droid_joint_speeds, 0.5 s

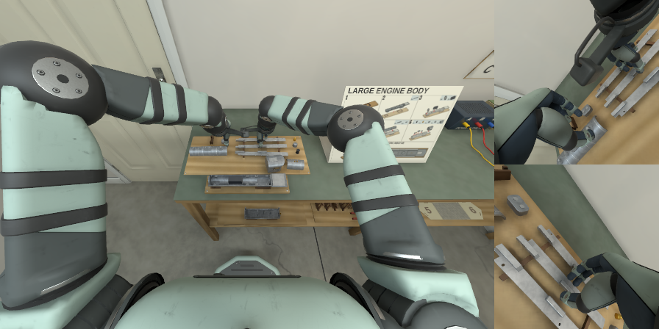R joints 107 3 52 63 51 -8 -24, 622 -59 904, -20 -1 -98, 98 0 -20, 19, tips 13 24 104, 20 55 105, 5 55 105, -8 33 56. L joints 132 5 36 99 37 1 1, 572 76 978, -1 0 -100, -100 0 1, 16, tips 12 -19 105, 13 -59 106, 6 -37 62, -8 -34 56. Torso joints 731. Base. Head 0 55. Camera 128 0 1453, 57 0 -82, 0 -100 0

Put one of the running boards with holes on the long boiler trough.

[0.30, 0.56, -0.02, 0.85, -0.10, 0.47, 0.10, 0.77, 0.000, 0.000, 0.000, 0.000, 0.000, 0.000, 0.000, 0.000, 0.000, 0.000, 0.000, 0.000, 0.00, 0.00, 0.00, 0.00, 0.00, 0.00, 0.00, 0.80, 0.000, 0.000, 0.000, 0.000, 0.000, 0.000, 0.000, 0.000, 0.000, 0.000, 0.000, 0.000, 0.000, 0.000, 0.000, 0.000, 0.00, 0.00]
